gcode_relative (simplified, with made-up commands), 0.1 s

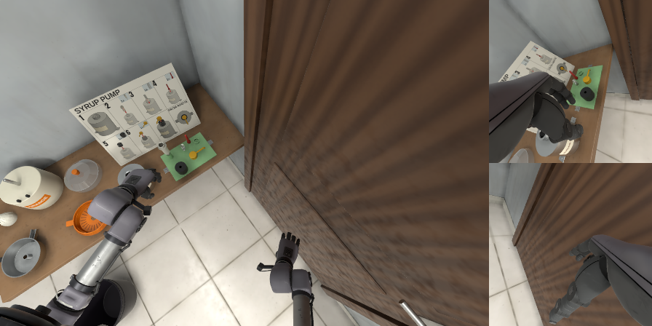R 250 -147 689, -1 -10 -99, 100 -10 0, 96, tips 15 -12 123, 26 105 124, 5 106 125, -16 106 122, -40 102 103. L 331 376 949, 0 4 -100, -100 -7 -1, 40, tips 15 -19 125, 23 -74 126, 5 -74 125, -11 -40 66, -27 -38 60. Base. Camera 214 14 1705, 35 9 -93, 24 -97 0

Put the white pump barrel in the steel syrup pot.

T2 G91 G1 X22.0 Y8.0 Z-1.5 A-0.3 B-0.1 C4.4 S39.7
